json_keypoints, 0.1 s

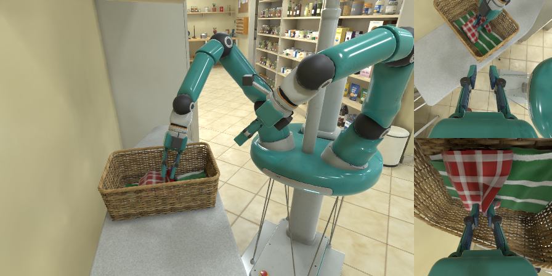R 568 -325 967, 46 2 -89, -66 67 -34, 16. L 519 -74 1145, 6 -64 -77, -100 -9 0, 27. Camera 1051 191 1426, -73 -53 -43, -58 82 -3
{"right": {"points": [512.2, -326.8, 1072.8, 579.7, -336.9, 972.6, 555.9, -312.8, 960.5]}, "left": {"points": [511.9, 2.4, 1236.7, 495.6, -76.5, 1144.8, 542.4, -72.4, 1144.9]}}

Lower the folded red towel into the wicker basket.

{"right": {"points": [507.0, -321.5, 1074.0, 572.2, -329.0, 972.5, 553.3, -310.1, 963.0]}, "left": {"points": [512.1, 2.4, 1236.7, 495.7, -76.6, 1144.7, 542.5, -72.4, 1144.9]}}
